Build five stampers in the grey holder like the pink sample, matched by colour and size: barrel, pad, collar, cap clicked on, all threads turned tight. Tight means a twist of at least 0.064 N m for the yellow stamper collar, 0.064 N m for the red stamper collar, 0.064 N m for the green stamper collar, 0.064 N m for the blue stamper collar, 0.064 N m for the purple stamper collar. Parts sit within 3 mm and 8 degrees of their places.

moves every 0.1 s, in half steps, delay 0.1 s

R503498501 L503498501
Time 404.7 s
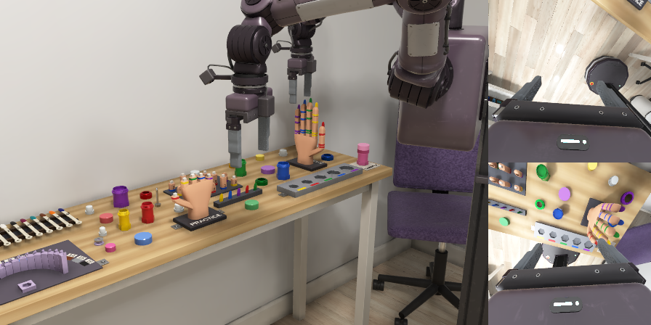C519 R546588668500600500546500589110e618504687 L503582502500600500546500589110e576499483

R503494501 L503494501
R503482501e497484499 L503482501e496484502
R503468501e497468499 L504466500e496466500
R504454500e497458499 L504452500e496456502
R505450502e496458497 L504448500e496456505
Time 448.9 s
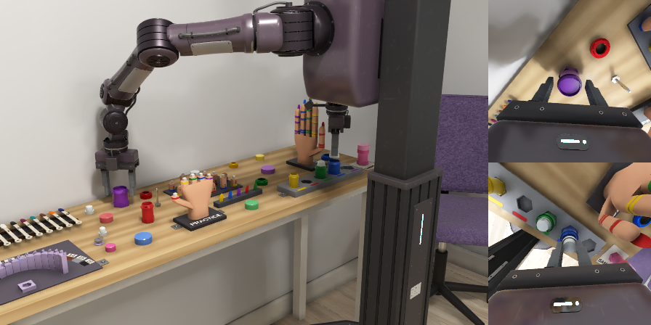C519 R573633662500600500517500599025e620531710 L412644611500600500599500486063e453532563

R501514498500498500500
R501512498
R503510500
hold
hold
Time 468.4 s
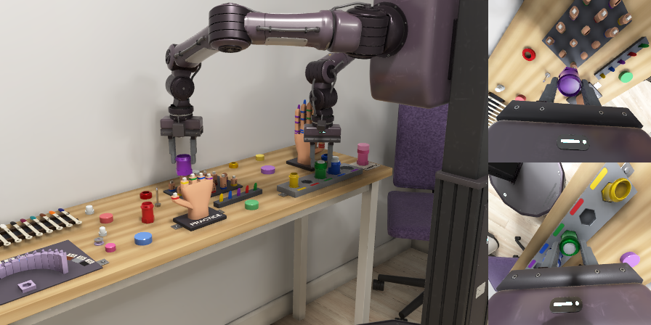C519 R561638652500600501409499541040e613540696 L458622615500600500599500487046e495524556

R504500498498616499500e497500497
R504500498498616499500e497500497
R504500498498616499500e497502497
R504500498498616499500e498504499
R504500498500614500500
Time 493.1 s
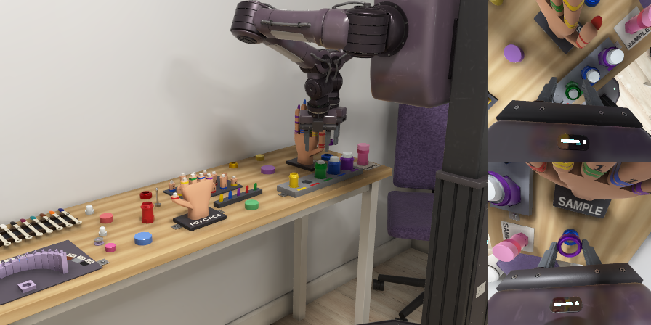C519 R579634704500600500409500542048e643523709 L552628658502598522600500493051e503523596

R549468402498454499500e520478502 L383500445494470500500e466494417
R531476407500462500500e498486499 L383500445494488500500e473490415
R513486416500470500500 L385500447493502499500e479488418
R495498424498478499500 L387500446493508499500e485500423
R488506441498484499500 L388502442493510502500e489510424
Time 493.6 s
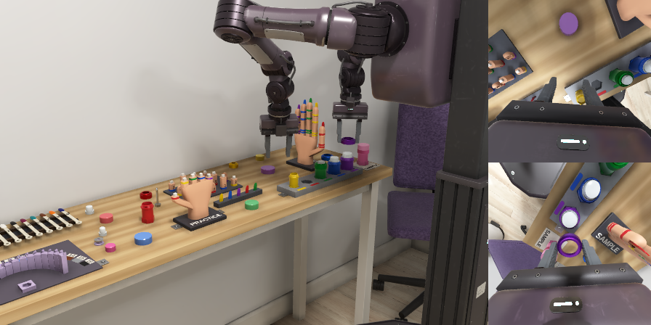C519 R587628678500600500400500505048e642520709 L517628642500599516600499507051e496521571

R490514462500490500500 L391504436493510502500e494512428
R496514480500494500500 L396504430494512500500e498514429
L402504427494512500500e502512438
L403506423493510502500e504506453
L404506421493510502500
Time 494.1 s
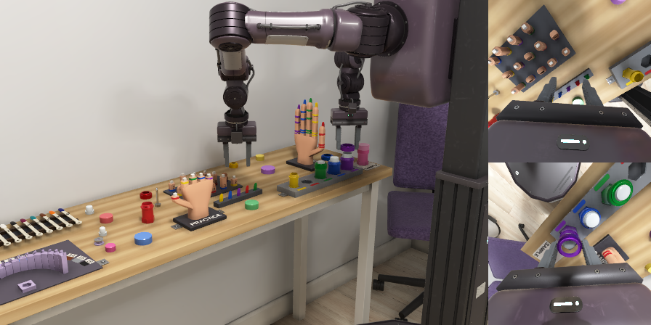C519 R585631672500600500400500500048e637522708 L491630625501599511600499498051e495524551

L406506423493510502500e505514467
L405508420493510502500e504514474
L404508421493510502500e501506487
R503500500 L404506421494508500500e498504499
L406506423496508502500e497512503
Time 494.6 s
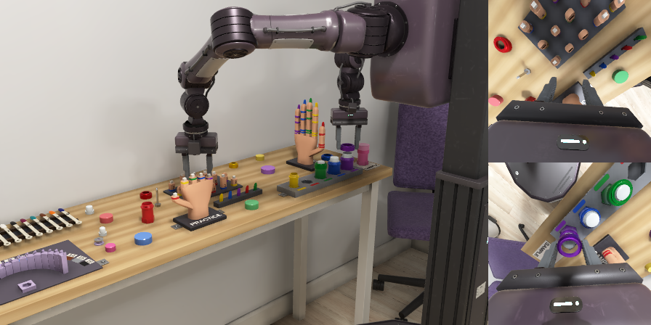C519 R585631672500600500400500500048e637522708 L463632603501600504599499488051e497526544

L407506424495508503500
L417506430496506502500
L430502444497504503500
L446502455497504503500e495518527
L465500470e495518524
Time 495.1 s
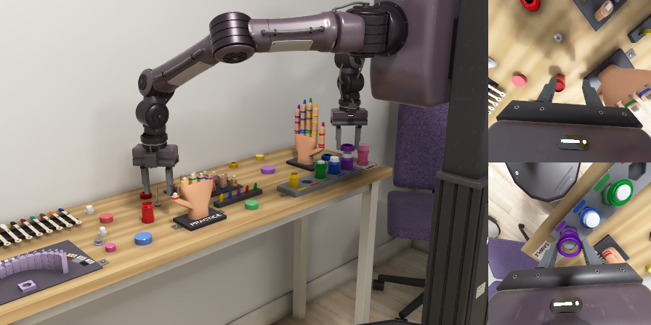C519 R585631673500600500400500500048e637522708 L439634583501600501598500482051e496530548

L482498481
hold
hold
L503498500
hold
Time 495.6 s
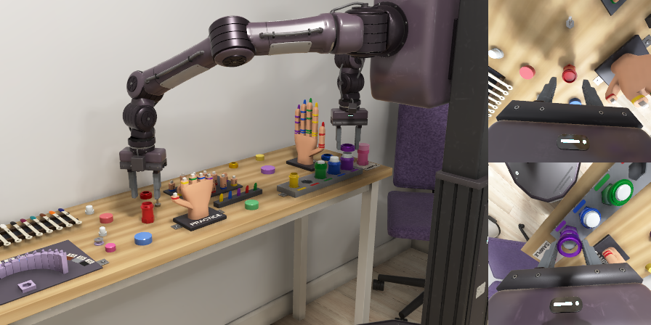C519 R585631673500600500400500500048e637522708 L436634581500600501598500482051e496531549

hold
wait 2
R503500503 L507496501
L509496502
hold
hold
